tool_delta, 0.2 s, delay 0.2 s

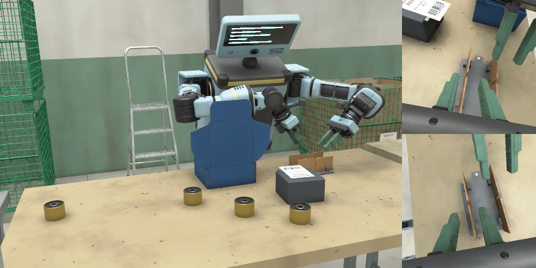R 356 391 1431, 52 84 15, 26 1 -96, 32. L 440 394 1391, -72 67 -20, -27 -1 96, 32. Base. Camera 501, -1 24 97, 100 3 0

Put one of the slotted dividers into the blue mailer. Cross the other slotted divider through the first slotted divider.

R470499548500499500488 L459498537501499499488 B500500500
